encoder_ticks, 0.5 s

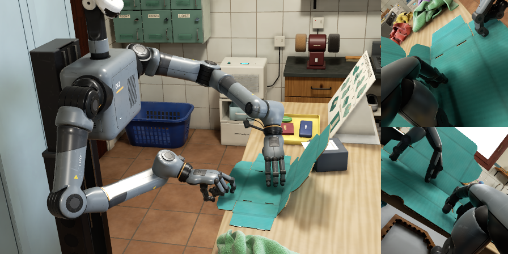R joints -3 38 -53 119 -44 -59 83, 466 -89 838, 46 5 -88, 89 -5 46, 37, tips 17 10 114, 27 82 115, 6 44 75, -13 40 67. L joints 60 43 -65 86 91 -51 -33, 610 29 865, 1 0 -100, -21 98 -1, 86, tips 17 5 124, 28 -95 127, 6 -99 124, -17 -100 121. Torso joints 658. Base. Camera 748 -1454 1688, -24 89 -39, 97 24 -5
2010,2476,1440,3406,1549,1380,2989,37,17,10,114,27,82,115,6,44,75,-13,40,67,2732,2532,1306,3028,3085,1469,1677,86,17,5,124,28,-95,127,6,-99,124,-17,-100,121,658,0,0,2048

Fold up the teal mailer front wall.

2010,2476,1440,3406,1550,1380,2989,37,17,10,114,27,82,115,6,44,75,-13,40,67,2725,2522,1303,3014,3081,1476,1667,86,17,5,123,28,-99,124,6,-100,125,-18,-100,121,658,0,0,2048
